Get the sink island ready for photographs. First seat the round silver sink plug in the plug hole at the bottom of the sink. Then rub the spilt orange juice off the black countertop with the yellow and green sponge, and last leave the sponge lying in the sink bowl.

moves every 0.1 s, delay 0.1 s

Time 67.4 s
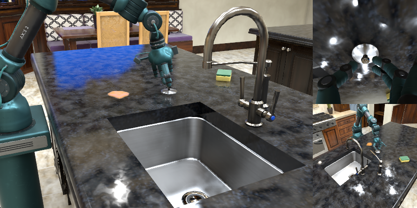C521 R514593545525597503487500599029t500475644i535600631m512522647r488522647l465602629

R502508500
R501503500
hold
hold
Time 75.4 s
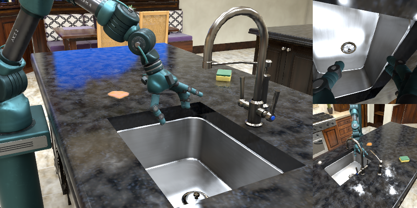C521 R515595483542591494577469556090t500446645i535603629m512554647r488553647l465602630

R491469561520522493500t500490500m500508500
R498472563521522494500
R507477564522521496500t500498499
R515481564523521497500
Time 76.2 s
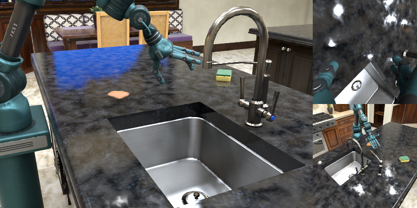C521 R522577532553583516584450480110t500435644i535603629m512563647r488563647l465602630

R544497554522518504500
R545497553520517505500
R548499552518516505500
R548500551516514505500
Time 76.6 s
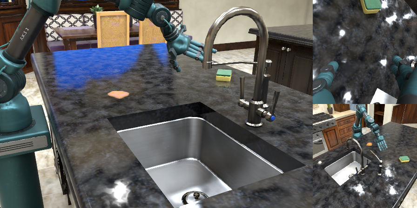C521 R539575554553581526578466447110t500435644i535603629m512563647r488563647l465602630

R548503550514511505500
R548504549512508504500
R546507547509505503500
R543509543507503502500
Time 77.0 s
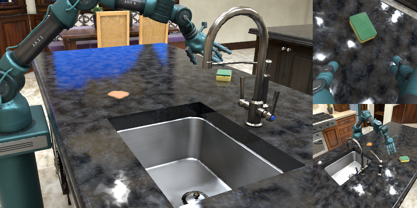C521 R558576574551579533571482432110t500435644i535603629m512563647r488563647l465602630

R532512534504501501500
R522512525
R511508514
hold
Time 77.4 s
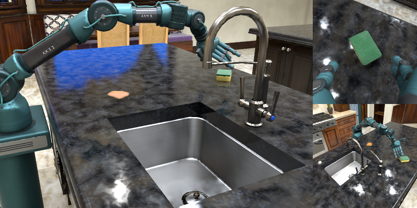C521 R570580586550579536570487430110t500435644i535603629m512563647r488563647l465602630

hold
hold
R508507503501499499500
R516516507
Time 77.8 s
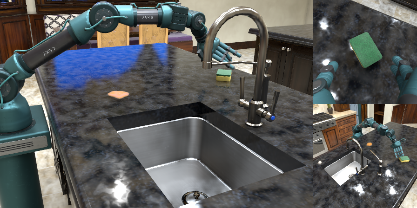C521 R570581587551578536570487430110t500435644i535603629m512563647r488563647l465602630

R522527512501499499500
R522529515501499499500
R517525512
R512516508501499500500
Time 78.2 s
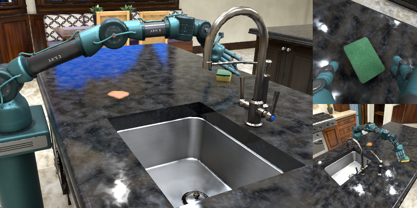C521 R578591591551578538571487431110t500435644i535603629m512563647r488563647l465602630

R508510506
R505510503500500500500
R501504502
hold
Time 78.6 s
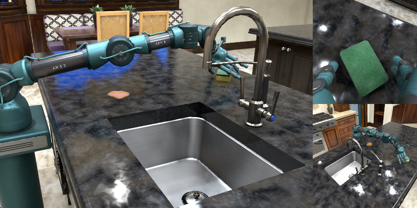C521 R581595594551577538571487431110t500435644i535603629m512563647r488563647l465602630

hold
hold
hold
hold
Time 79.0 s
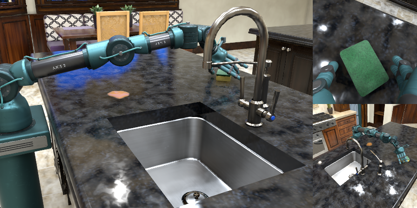C521 R581595593551577538571487431110t500435644i535603629m512563647r488563647l465602630

Rt500505500m500497500r500498500
Rt500508500m500494500r500494500
Rt500511500m500491500r500491500
Rt500510500m500489500r500489500
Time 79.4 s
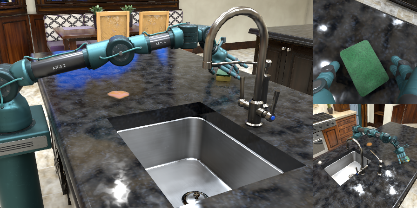C521 R581595593551577538571487431102t500439644i535603629m512559647r488560647l465602630

Rt500508500m500489500r500489500
Rt500506500m500489500r500489500
Rt500506500m500489500r500489500
Rt500506500m500489500r500489500
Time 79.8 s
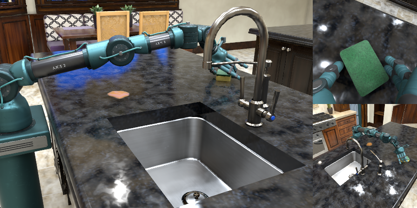C521 R581595593551577538571487431082t500447644i535603629m512547647r488547647l465602630

Rt500508500m500488500r500489500
Rt500509500m500488500r500488500
Rt500511500m500488500r500488500
Rt500511500m500488500r500488500
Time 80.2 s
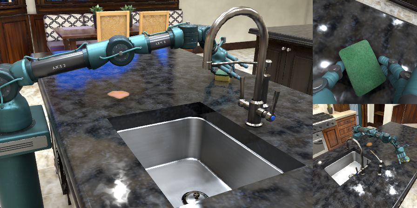C521 R581595593551577538571487431064t500452644i535603629m512532647r488536647l465602630

R500501500t500511500m500494500r500487499
Rt500499500m500494500r500496500
Rt500505499m500495498r500494498
Rt500518498i500497503m500485496r500485496l500498502
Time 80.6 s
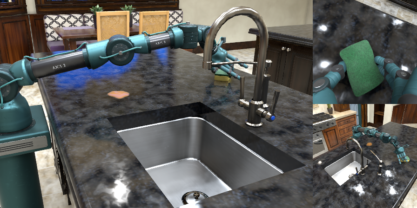C521 R581595593551577538572487431056t500455645i535603629m512527647r488532648l465602630

Rt500531493i500494505m500478492r500476492l500494505
Rt500534492i500494505m500477492r500475492l500493505
Rt500532491i500494505m500479493r500476493l500493505
Rt500528491i500494505m500482494r500479494l500494505
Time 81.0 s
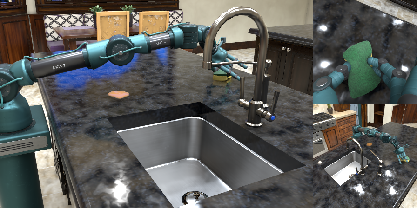C521 R581595594551577538572487431028t500469643i535598634m512511642r488519643l465596634

Rt500525491i500494505m500484495r500480494l500493504
Rt500522492i500493505l500493504
Rt500517495m500489497r500485496l500495503
Rt500512497m500493498r500489497
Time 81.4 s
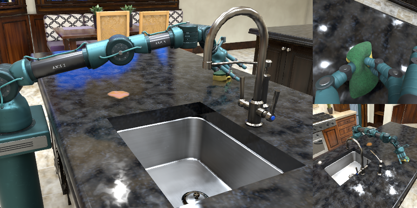C521 R581595594551577538572487431016t500476642i535590639m512505642r488515644l465585642

Rt500507499i500497502m500498500r500491498l500503498
Rt500504500m500499501r500492499
Rt500503500m500500501r500494499
Rt500503500m500500501r500495499l500505497
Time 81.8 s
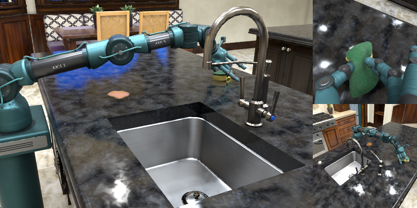C521 R581594593551577538571487431024t500471644i535587641m512508645r488518647l465584643

Rt500503500i500502498m500500501l500506496
Rt500504499i500505497r500495499l500508495
Rt500504499i500506496m500499500l500508494
Ri500503497m500499499r500495499l500509494
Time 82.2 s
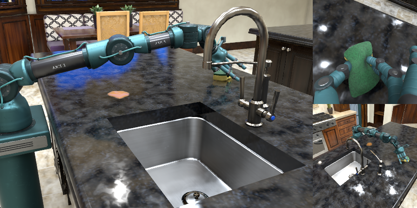C521 R581595593551577538571487431031t500466645i535591638m512511647r488520647l465589640

Rt500505499i500505496l500508494
R498497499t500508499m500496498r500492498
R492489495t500512498i500498501m500493498r500489497l500503498
R484483490500499500500t500516497i500494504m500490497r500487496l500499501
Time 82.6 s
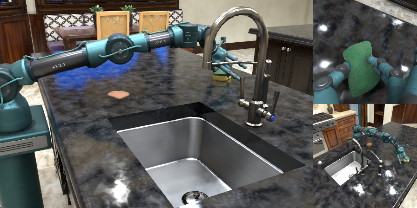C521 R580593593550577538572487431033t500465645i535595636m512513647r488521648l465595636

R477482486t500517496m500490496r500486495l500496503
R474486483500499500500t500514497i500493504m500492497r500488497l500495503
R471487482500498500500t500510498i500493504m500496498r500491498l500496503
R464487476500497500500t500506499i500493504m500501501r500493499
